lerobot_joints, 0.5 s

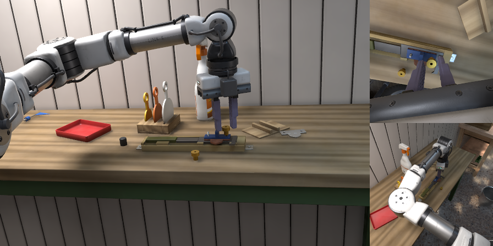R joints -66 93 82 99 -94 -97 65, 735 153 61, 0 0 -100, 99 -13 0, 25. Torso joints 527. Base. Camera 342 -650 401, 32 88 -35, 92 -37 -9
{"j1.pos": -66.4, "j2.pos": 92.6, "j3.pos": 82.1, "j4.pos": 98.5, "j5.pos": -93.9, "j6.pos": -97.5, "j7.pos": 65.1, "grip.pos": 23, "t1.pos": 527.1, "forward.pos": 0.0, "left.pos": 0.0, "turn_left.pos": 0.0}

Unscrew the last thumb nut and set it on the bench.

{"j1.pos": -66.2, "j2.pos": 91.3, "j3.pos": 81.5, "j4.pos": 98.6, "j5.pos": -92.7, "j6.pos": -98.4, "j7.pos": 90.6, "grip.pos": 10, "t1.pos": 529.9, "forward.pos": -0.2, "left.pos": 0.1, "turn_left.pos": 0.0}
